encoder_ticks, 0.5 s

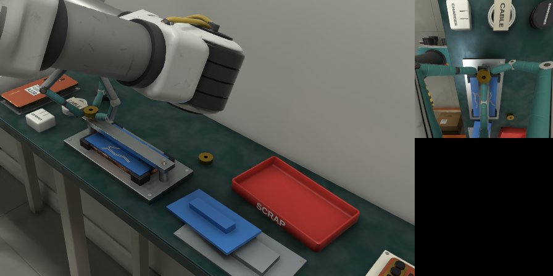R joints 63 12 -90 104 63 -91 122, 445 112 41, 0 0 -100, 88 -48 0, 35, tips 0 -24 167, 21 12 167, -21 12 167. Torso joints 444. Base. Camera -36 -615 623, 62 53 -58, 68 -73 6
2769,2179,1022,3237,2764,1012,3432,35,0,-24,167,21,12,167,-21,12,167,444,0,0,2048

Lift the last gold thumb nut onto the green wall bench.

2741,2173,1051,3232,2743,981,3678,12,0,-19,168,17,10,167,-17,10,167,445,0,0,2048
